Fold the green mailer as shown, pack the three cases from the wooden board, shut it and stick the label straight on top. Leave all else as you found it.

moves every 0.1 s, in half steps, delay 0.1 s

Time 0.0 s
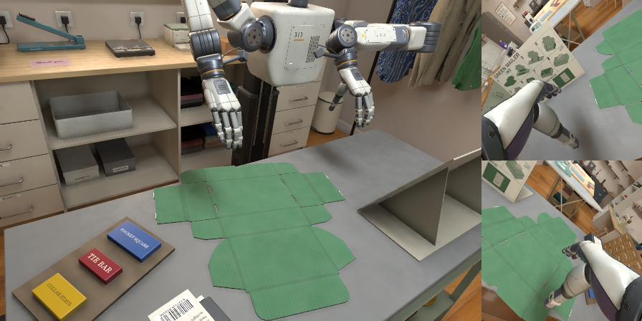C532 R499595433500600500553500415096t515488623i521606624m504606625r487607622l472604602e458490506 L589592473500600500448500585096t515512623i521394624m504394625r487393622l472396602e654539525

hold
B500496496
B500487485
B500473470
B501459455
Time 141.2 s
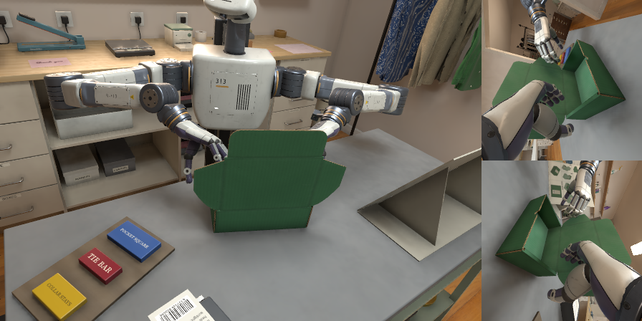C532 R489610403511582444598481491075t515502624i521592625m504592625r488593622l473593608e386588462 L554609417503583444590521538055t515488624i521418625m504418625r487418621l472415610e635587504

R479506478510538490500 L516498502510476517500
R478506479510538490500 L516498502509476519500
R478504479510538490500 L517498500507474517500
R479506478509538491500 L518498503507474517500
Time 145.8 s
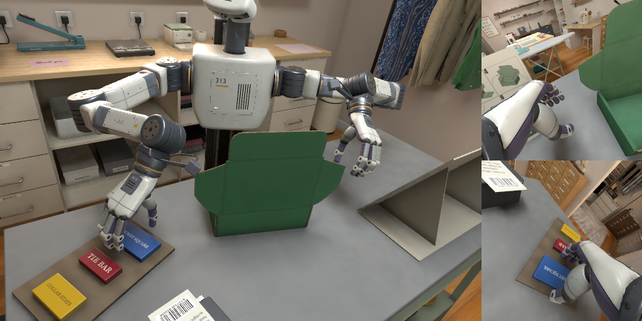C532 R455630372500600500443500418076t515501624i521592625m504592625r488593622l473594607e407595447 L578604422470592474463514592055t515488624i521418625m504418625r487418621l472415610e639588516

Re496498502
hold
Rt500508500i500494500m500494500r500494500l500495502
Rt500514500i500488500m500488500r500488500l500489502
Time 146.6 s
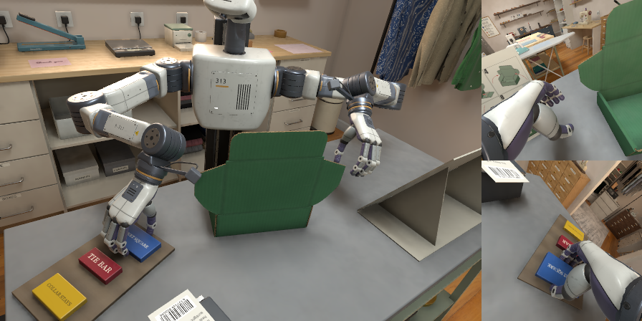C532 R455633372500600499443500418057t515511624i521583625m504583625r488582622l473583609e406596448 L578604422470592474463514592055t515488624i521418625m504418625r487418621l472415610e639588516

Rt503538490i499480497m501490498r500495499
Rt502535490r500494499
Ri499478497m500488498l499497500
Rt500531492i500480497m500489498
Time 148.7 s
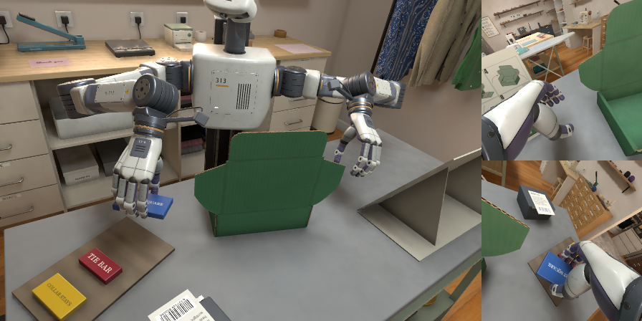C532 R462611380499600500491500400053t515514624i521581625m504582625r488582622l472578610e399588452 L578605422470592474463514592055t515488624i521418625m504418625r487418621l472415610e639587516

R518500520501460498500
R518500520500460500500
R519500521498460499500e485502511
R516500522498460499500
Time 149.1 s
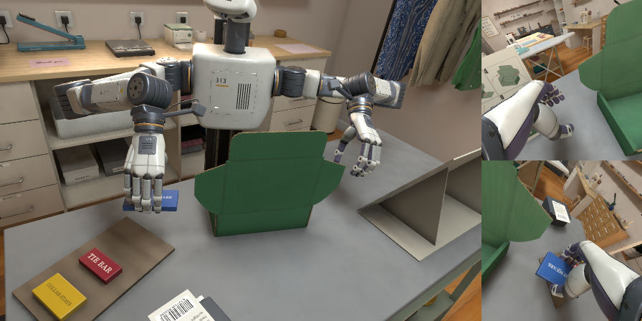C532 R465611384500600500519500402053t515514624i521581625m504582625r488582622l472578610e396590454 L578605422470592474463514592055t515488624i521418625m504418625r487418621l472415610e639587516

R516500522500462500500
R518500520500460500500
R518500520501460498500
R518500520501460498500
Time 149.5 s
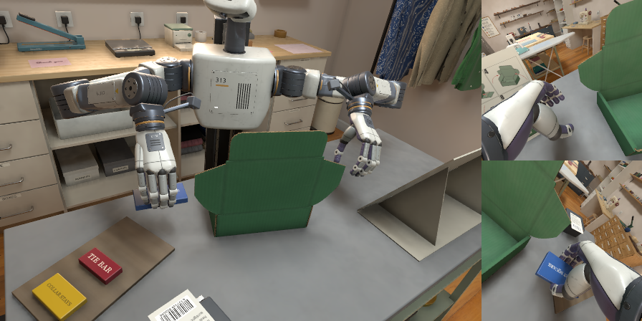C532 R468611388500600499541499409053t515514624i521581625m504582625r488582622l472578610e394591455 L578604422470592474463514592055t515488624i521418625m504418625r487418621l472415610e639587516

R518498520500462500500
R518498520500462500500
R519500521500462500500
R519502521500460500500
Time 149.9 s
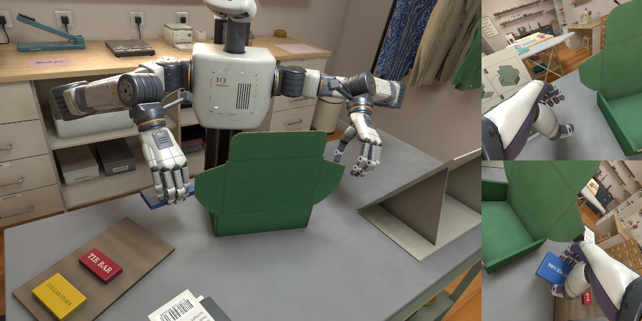C532 R472610392500600499567499426053t515514624i521581625m504582625r488582622l472578610e394593455 L578605422470592474463514592055t515488624i521418625m504418625r487418621l472415610e639587516

R518500520500460500500
R516498522500460500500
R516500522500460500500
R518500520502460501500e510498493
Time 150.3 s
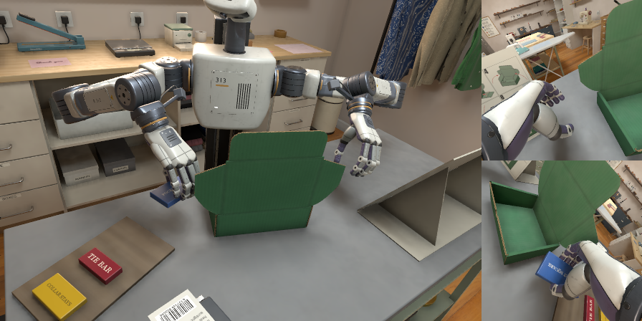C532 R476610397500600499585499447053t515514624i521581625m504582625r488582622l472578610e395594454 L578605422470592474463514592055t515488624i521418625m504418625r487418621l472415610e639587516

R518500520502462501500
R519498521500462500500
R519500521501460498500
R519500521501460498500
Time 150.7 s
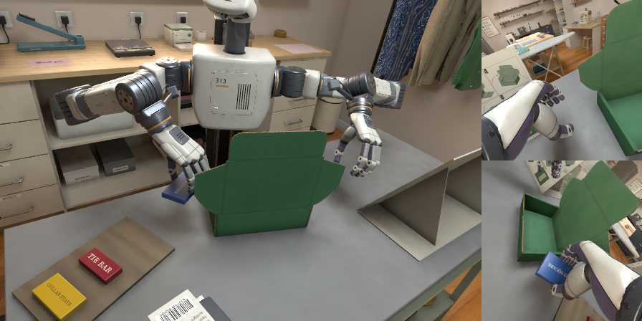C532 R480610401500600499596500472053t515514624i521581625m504582625r488582622l472578610e398595452 L578605422470592474463514592055t515488624i521418625m504418625r487418621l472415610e639587516

R522500521500462500500
R532500520500464500500
R545500520500468500500
R559500517502472501500
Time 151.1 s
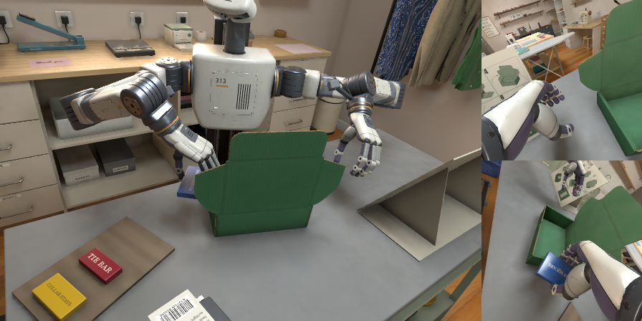C532 R485610405501600499600499497053t515514624i521581625m504582625r488582622l472578610e404596449 L578604422470592474463514592055t515488624i521418625m504418625r487418621l472415610e639587516

R572500517502476501500
R584500516500478500500
R594502516500482500500e571490472
R597506515500484500500
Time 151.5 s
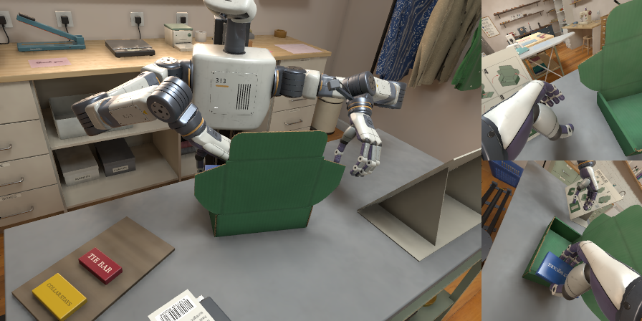C532 R500611408500600500599500514053t515514624i521581625m504582625r488582622l472578610e417595443 L578605422470592474463514592055t515488624i521418625m504418625r487418621l472415610e639587516

R593514515500486500500
R576530510498490499500
R556548508498494499500
R534564504498496499500
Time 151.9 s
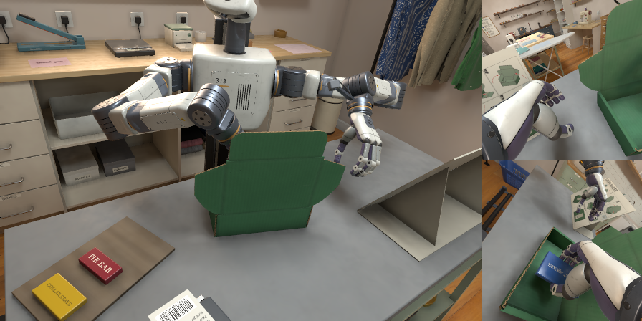C532 R517615411500600500597500523053t515514624i521581625m504582625r488582622l472578610e429597440 L579605422470592474463514592055t515488624i521418625m504418625r487418621l472415610e639587516

R519574504
R510572503e494532505
R506558502e495524504
R502544501t501522496i500488499m501494499r500496499
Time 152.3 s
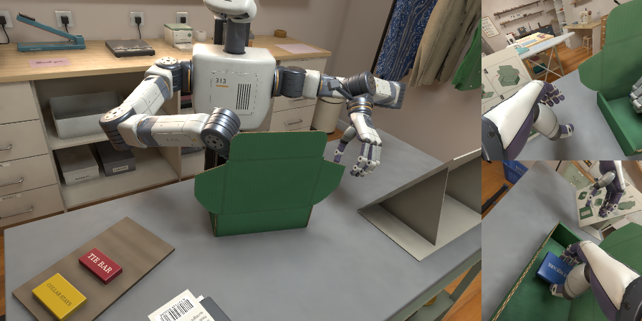C532 R521627411500600500597500524053t515514624i521581625m504582625r488582622l472578610e430602440 L578605422470592474463514592055t515488624i521418625m504418625r487418621l472415610e639587516

R502532501
R500522500t500511499i500494500m500497500r500498500
Rt499500500i499500500m499500500r500500501
Rt500498500i500502500m499502500r500502500l500502500
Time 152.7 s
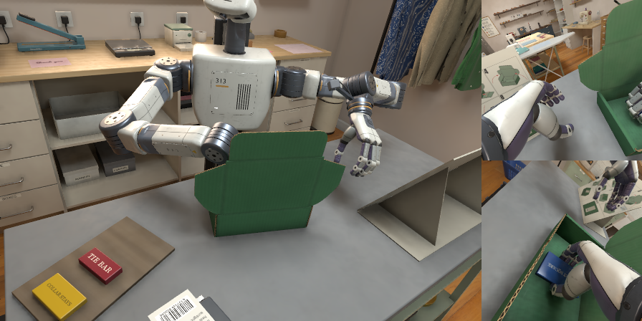C532 R521634412500600499597500524053t515514624i521582626m504582625r487582622l472578610e429606441 L578605422470592474463514592055t515488624i521418625m504418625r487418621l472415610e639587516

Rt500496500i500504500m500504500r500504500l500505500
Rt500490500i500510500m500510500r500510500l500512499
Rt500490500i500509500m501508500r500508500
Rt500494500i500504500l501506499
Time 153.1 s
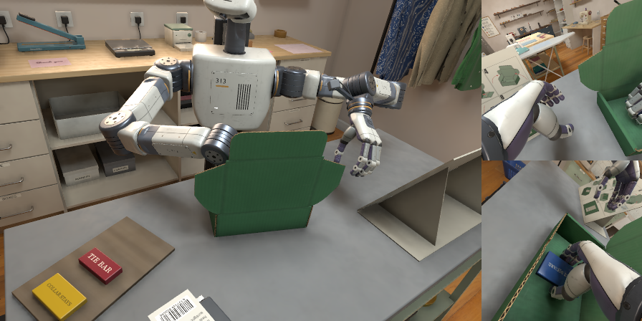C532 R521635412500600499597500524071t515504625i521591626m503590625r487590622l472589609e429606441 L578605422470592474463514592055t515488624i521418625m504418625r487418621l472415610e639587516

R500500500r500501499
Rm500499500l501501500
hold
Rl500501500
Rl499501500
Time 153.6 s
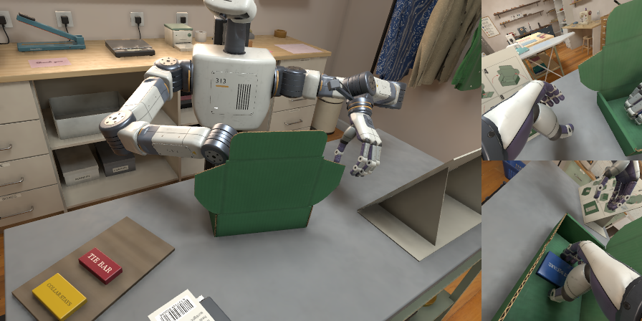C532 R521635412500600499597500524073t515503625i521591626m504591625r487591621l473591608e429606441 L578605422470592474463514592055t515488624i521418625m504418625r487418621l472415610e639587516

hold
R500496500
R500470500
R498438499
R496412499
R491406499
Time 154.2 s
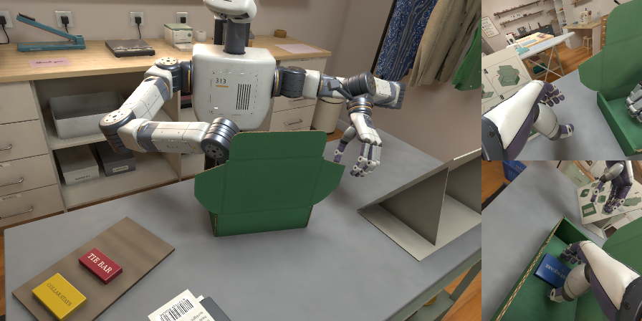C532 R521627411501600499597500524073t515503625i521591626m504591625r487591621l472592608e430601440 L578605422470592474463514592055t515488624i521418625m504418625r487418621l472415610e639587516

R475416497502504501500
R454432492502506501500e470460503
R425460488500510500500
R406482487500512500500
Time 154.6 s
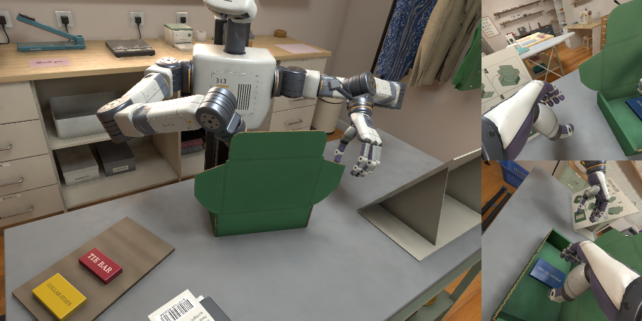C532 R516613411500600500598500522073t515503625i521591626m504591625r487591621l472592608e428595440 L579605422470592474463514592055t515488624i521418625m504418625r487418621l472415610e639587516

R396498484500516500500
R398502481500518500500i500501500r500498500l500499500
R407502478500520500500t500507500i500497500m500498500
R419502476502522501500t500502500e441500527
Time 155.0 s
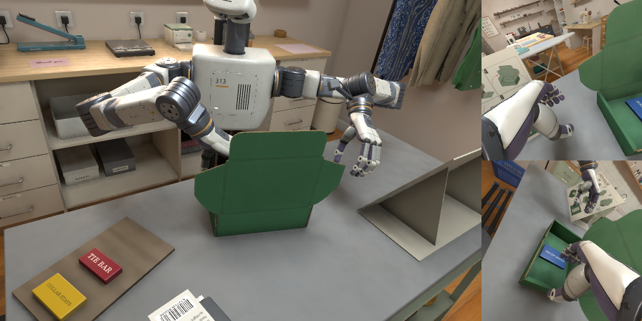C532 R497610408501600499599500512073t515503625i521591626m504591625r487591621l472591609e413595445 L578604422470592474463514592055t515488624i521418625m504418625r487418621l472415610e639587516

R431502470502528501500t500509500i500496500m500497500e450496526
R441502465500532500500t500499500i500501500m500499500e460496521
R451504462500534500500i500501500e467496518
R460504459500536500500i500501500
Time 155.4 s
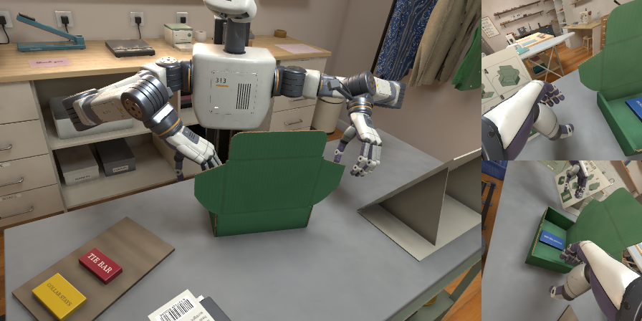C532 R481611401500600500600500490064t515509625i521588626m504588625r487589621l473587610e401595451 L578604422470592474463514592055t515488624i521418625m504418625r487418621l472415610e639587516

R466504458500538500500
R469504458500540500500t500499500
R467504457500540500500
R467504457499540502500
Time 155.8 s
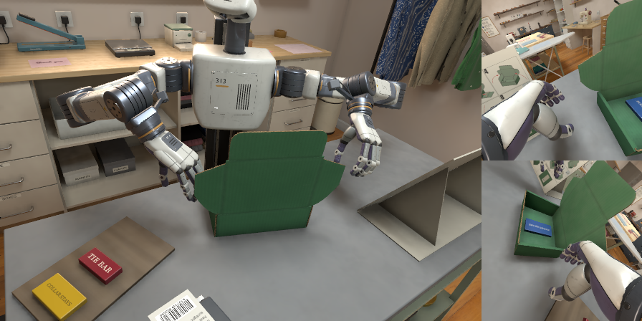C532 R474612393501600500594500465067t515506625i521589626m504588625r487589621l473587610e398595453 L578605422470592474463514592055t515488624i521418625m504418625r487418621l472415610e639587516

R467504457499540502500
R469504458500540500500
R467504457500540500500
R467506457498540499500
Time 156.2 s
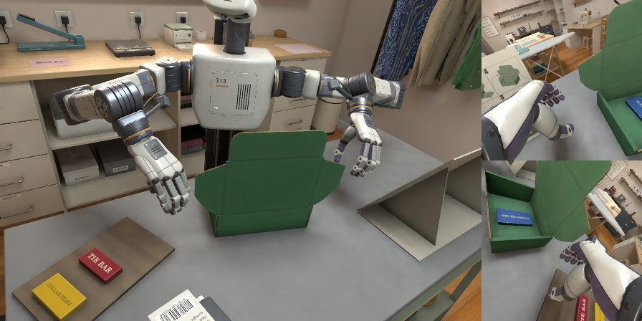C532 R468613384500600500580500441068t515506625i521589626m504588625r487589621l473587610e396594454 L578605422470592474463514592055t515488624i521418625m504418625r487418621l472415610e639587516

R469504458497540500500
R467504457499540502500
R470504456500540500500
R470506456500540500500e505490496
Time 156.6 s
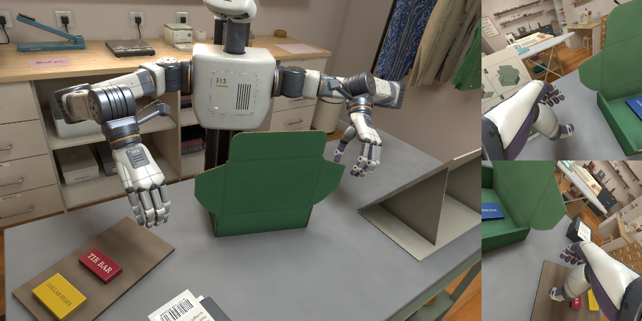C532 R461613376500600500561500421068t515506625i521589626m504588625r487589621l473587610e396593453 L578604422470592474463514592055t515488624i521418625m504418625r487418621l472415610e639587516

R469504458500540500500e505486496
R466502458500540500500
R467504457500540500500
R469506458499538502500
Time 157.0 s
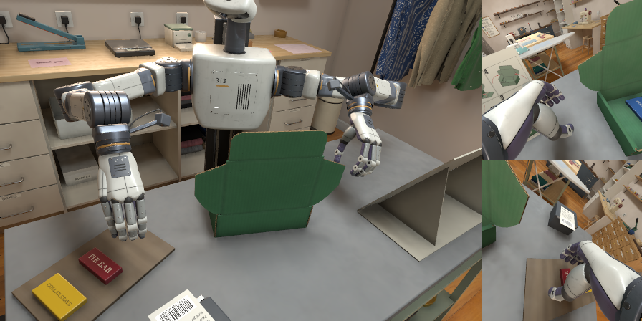C532 R455614368501600500540500408068t515506625i521589626m504588625r487589621l473587610e397591453 L578604422470592474463514592055t515488624i521418625m504418625r487418621l472415610e639587516

R469506458499538502500
R467504457499540502500
R469504458500540500500
R469504458500540500500
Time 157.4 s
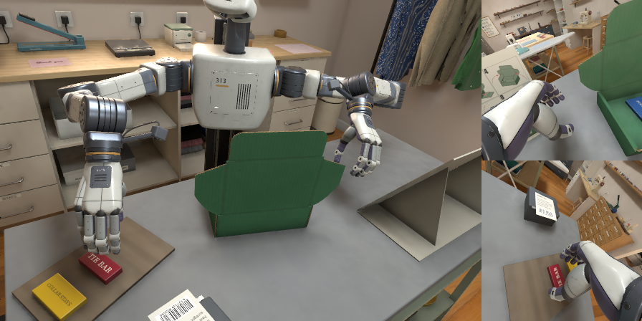C532 R448615359500600500510500401068t515506625i521589626m504588625r487589621l473587610e403590450 L578605422470592474463514592055t515488624i521418625m504418625r487418621l472415610e639587516

R469504458500540500500
R467504457499540502500
R468504455499540502500
R470506456499540502500
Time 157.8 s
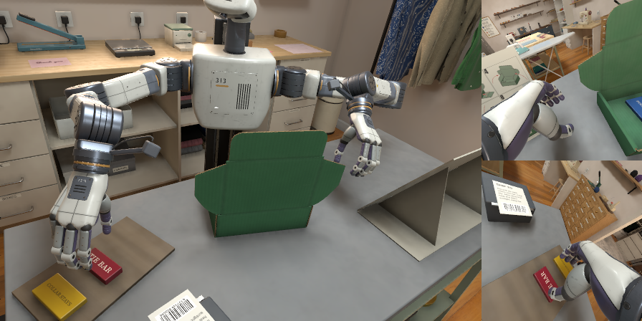C532 R442616350500600500483500402068t515506625i521589626m504588625r487589621l473587610e410588446 L578605422470592474463514592055t515488624i521418625m504418625r487418621l472415610e639587516

R470504456500540500500
R469504458500540500500
R469504458499538502500
R472504460499536502500
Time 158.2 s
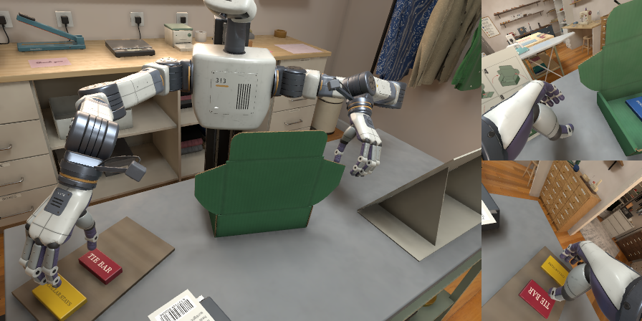C532 R435617342501600500456501410068t515506625i521589626m504588625r487589621l473587610e424585441 L578605422470592474463514592055t515488624i521418625m504418625r487418621l472415610e639587516

R481502474499524502500
R493500490
hold
hold
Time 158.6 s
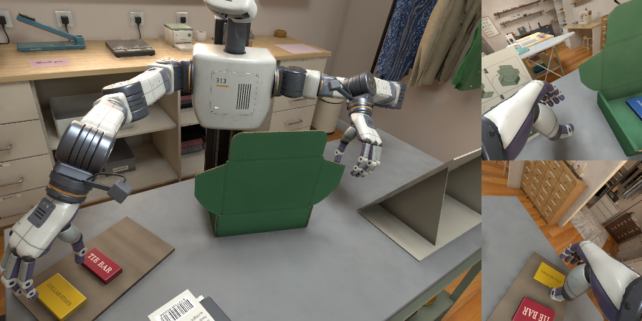C532 R432617337500600500444500417068t515506625i521589626m504588625r487589621l473587610e434582440 L579605422470592474463514592055t515488624i521418625m504418625r487418621l472415610e639587516

hold
R501526496500502500500
R499550494
R499562494
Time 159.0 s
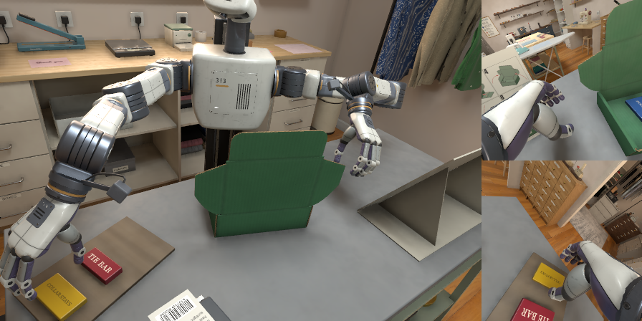C532 R432620337500600500444500417068t515506625i521589626m504588625r487589621l473587610e435584439 L578604422470592474463514592055t515488624i521418625m504418625r487418621l472415610e639587516

R499554494
R500548497
R500546500
R500528500
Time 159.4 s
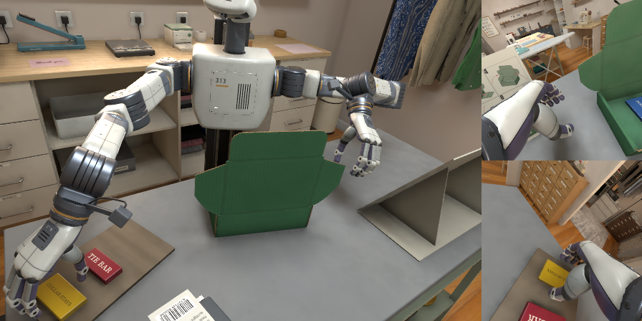C532 R432631336500600500444500417068t515506625i521589626m504588625r487589621l473587610e434590439 L578605422470592474463514592055t515488624i521418625m504418625r487418621l472415610e639587516

R499512502
hold
Rt500505500i500495500m500494500r500493500l499498500
Rt500511500i500489500m500488500r500487500l499492499
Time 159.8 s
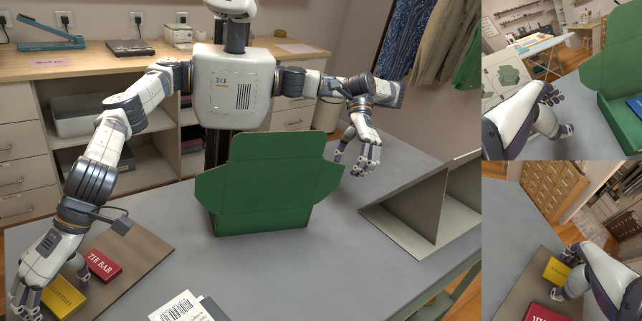C532 R432633336500600500444500417068t515506625i521589626m504588625r487589621l473587610e433591439 L578604422470592474463514592055t515488624i521418625m504418625r487418621l472415610e639587516

Ri500489500m500488500r500488500
Rt500510500i500490500m500495500r500495500
Rt500503500m500495500r500496500l500499499
Rt500505499i500497499m500498499r500495500l500496500
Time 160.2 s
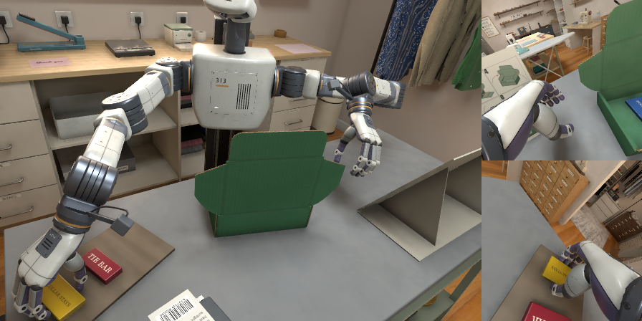C532 R432633336500600500444500417047t515515625i521577626m504578625r487578621l472579609e433591439 L578605422470592474463514592055t515488624i521418625m504418625r487418621l472415610e639587516

Rt501520496i500490498m500494498
R501502498t502535490i500483496m500491497
Rt502535490r500496499
Rt502532491i500483496m500490498l500496500
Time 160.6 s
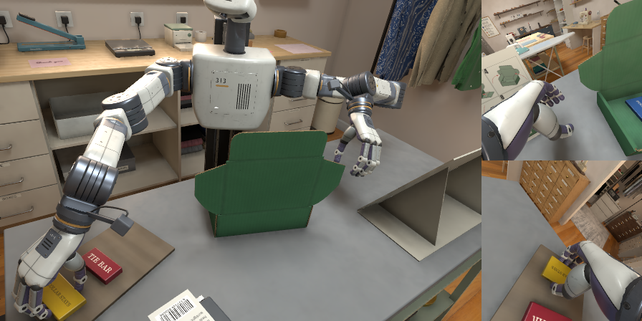C532 R432633336500600500444500417044t516517624i521576625m504576625r487576622l473575609e434591439 L578604422470592474463514592055t515488624i521418625m504418625r487418621l472415610e639587516

Rt501527493i500484497
Rt500525494i500485497m501491498r501497500
Rt500522495i500487498m501492499
Rt499520496i500489498m500493499
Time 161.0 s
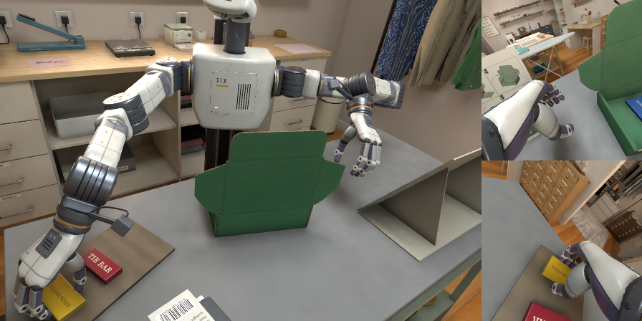C532 R432633336500600500444500417044t516517624i521576625m504576625r487576621l473572609e434591439 L578604422470592474463514592055t515488624i521418625m504418625r487418621l472415610e639587516

R500486500t499517497i499490499m500494499r500498499
R500458500t499516498i499491499
R500428500t499513498i500492499m500495499
R500408503t499515498r500499500
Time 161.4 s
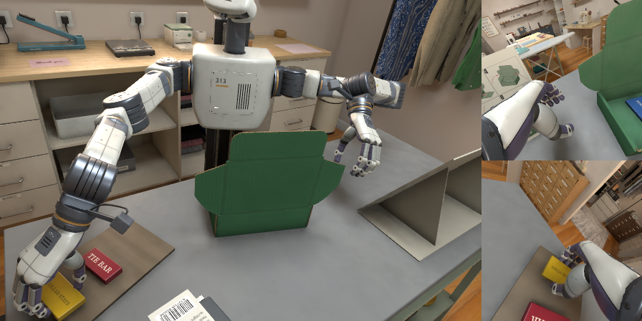C532 R432628336500600500444500417045t516516624i521576625m504576625r487576621l473571609e435587439 L578605422470592474463514592055t515488624i521418625m504418625r487418621l472415610e639587516

R505412506500496500500t499516497i500492499
R511428513500488500500t500518497i500491499m500494499
R518454520500478500500r500498500e429492510
R521478532500470500500t500519497e401510518
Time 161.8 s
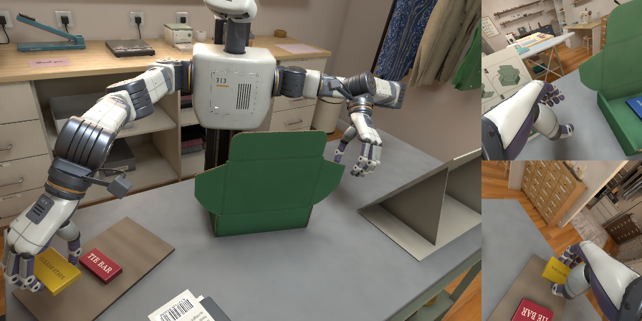C532 R433612338500600499448500415045t515516624i521576626m504576626r487576622l473571609e431581440 L579605422470592474463514592055t515488624i521418625m504418625r487418621l472415610e639587516

R527496541502464501500t500518497e403514522
R532500545501460498500e415518523
R533502543501460498500t500517497e433522521
R533502543501460498500e443518521
